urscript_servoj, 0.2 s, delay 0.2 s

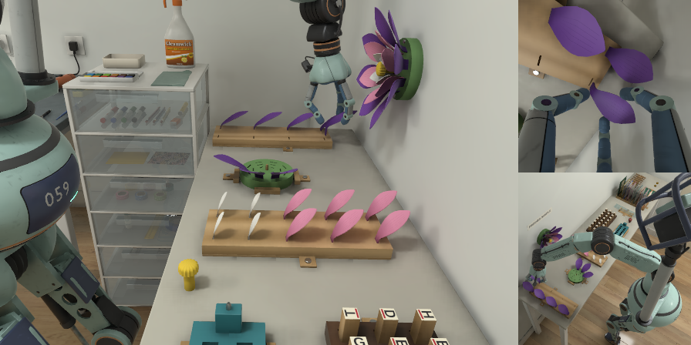R joints -36 53 67 -14 44 37, 553 383 81, 22 3 -98, 97 13 22, 52, tips 0 -33 146, 30 17 146, -30 17 146. Torso joints 290. Base. Camera 481 -534 365, -10 89 -44, 99 13 3
servoj([-0.6280, 0.9279, 1.1736, -0.2513, 0.7628, 0.6539])
rq_move(162)
set_thumb([0.000, -0.033, 0.146])
set_index([0.030, 0.017, 0.146])
set_middle([-0.030, 0.017, 0.146])
set_torso([0.290])
set_base([0.000, 0.000, 0.0000])

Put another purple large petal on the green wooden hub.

servoj([-0.5978, 0.7995, 1.3599, -0.2735, 0.7073, 0.7155])
rq_move(165)
set_thumb([0.000, -0.034, 0.147])
set_index([0.028, 0.016, 0.146])
set_middle([-0.028, 0.016, 0.147])
